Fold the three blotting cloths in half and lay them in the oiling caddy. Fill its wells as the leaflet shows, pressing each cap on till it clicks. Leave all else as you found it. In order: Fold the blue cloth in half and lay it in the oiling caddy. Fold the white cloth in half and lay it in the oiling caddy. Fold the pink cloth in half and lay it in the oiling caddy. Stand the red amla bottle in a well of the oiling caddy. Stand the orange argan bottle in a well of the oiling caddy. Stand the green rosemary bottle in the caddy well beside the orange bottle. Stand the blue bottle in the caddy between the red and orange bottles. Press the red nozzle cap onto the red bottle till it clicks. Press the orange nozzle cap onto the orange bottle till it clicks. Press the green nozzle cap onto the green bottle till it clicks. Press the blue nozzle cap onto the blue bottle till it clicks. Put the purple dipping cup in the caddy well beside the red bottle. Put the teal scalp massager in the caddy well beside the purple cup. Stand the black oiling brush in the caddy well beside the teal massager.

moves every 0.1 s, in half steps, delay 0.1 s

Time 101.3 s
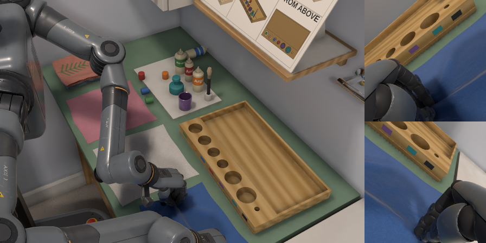C544 R512743387501600500588499547000t512548623i524549624m506559626r487548621e419653342 L487745428500600500412500452000t519457621i525441623m506450625r487449621e443673502

R498506499m500491498
Rt505502500i500498500m500495498
Rt506517494i499490496m500491495 Li499515494r500501500
Rt508530486i499483492m500487493
Rt510536480i498479489m500485492
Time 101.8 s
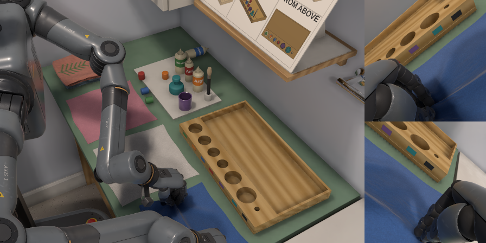C544 R512744387501600500588499547000t512548623i524548624m506558626r487548621e419653342 L487745428500600500412500452000t519456621i525441623m506450625r487450621e443673502

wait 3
Rt510531482
hold
Rm500485493
R498504499t508523489i499489495m500490495r500506501
R498500499t503492502i501516504m500511500r498524504
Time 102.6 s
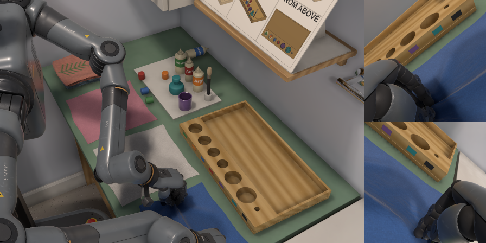C544 R512743387501600500588499547000t512551622i523546623m506559626r487548621e419653342 L487745428500600500412500453000t519456621i525441623m506450625r487450621e443673502

R497496503t504456504i504540504m500529500r496542502
R496494509t502451503i504544502m500532500r496541499
R497496507t504458502i503534500m500524499
R498498504t502475497i502519497m500515498r499513497
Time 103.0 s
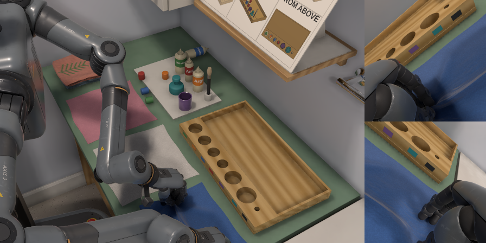C544 R511743388500600500588500547056t515513626i527584628m506587627r484589623e419652342 L487745428500600500412500453000t519456621i525441623m506450625r487450621e443673502

hold
Rr500502499
hold
hold
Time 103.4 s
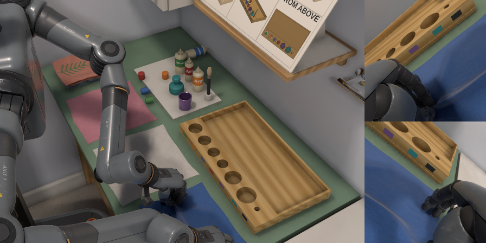C544 R511743388500600500588500547084t517497624i528597625m506597625r483597621e419652342 L487745428500600500412500453000t519456621i525441623m506450625r487450621e443673502

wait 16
R500502500
R500504500
R500506500
R500508500
R500506500
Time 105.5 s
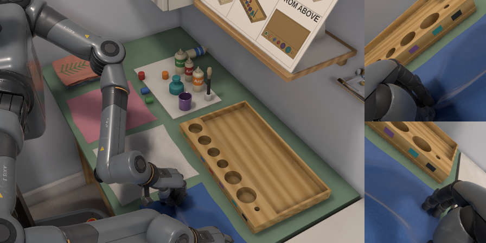C544 R511743388500600500588500547084t517497624i528597625m506597625r483597621e419653342 L487745428500600500412500453000t519456621i525441623m506450625r487450621e443673502

R500506500
hold
R500506500
R500508500
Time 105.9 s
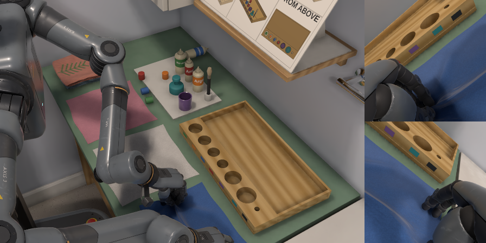C544 R511744388501600500588499547084t517497624i528597625m506597625r483597621e418654342 L487745428500600500412500453000t519456621i525441623m506450625r487450621e443673502

Rm500501500
hold
Rm500502500
Rt500501500i500501499m500500501r500499500
Rt500507500i500496499m500493500r501494500
Rt500512500i499490499m500488500r501488500
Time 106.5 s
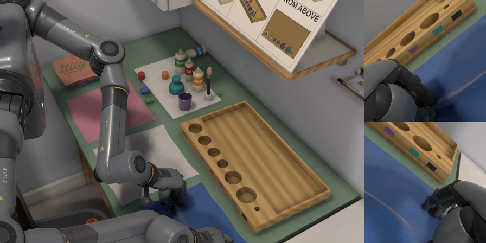C544 R511744388501600500588499547084t517496623i528597625m506596624r483597621e418655342 L487745428500600500412500453000t519456621i525441623m506450625r487450621e443673502

Rt500513500i499488500m500488500r501488500
Rt500513500i499487500m500500501r501488500
Rt500513500i499489500r500495500
Rt500504500i500498500m500497500r500497500
